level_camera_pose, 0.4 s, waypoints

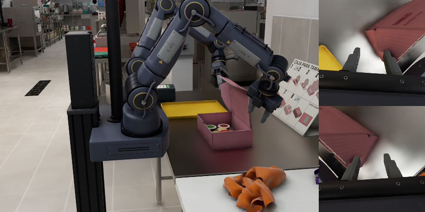R 346 401 1219, -7 85 52, 64 44 -63, 48. L 291 403 1616, 7 85 -53, -44 -44 -78, 47. Base. Camera 1366, -1 28 96, 100 2 0
R587600555493585552564544437048 L573601654507585447456456422047 B500500500

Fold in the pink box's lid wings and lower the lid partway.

R584597563493585553596521479048 L572598645507585447414479454048
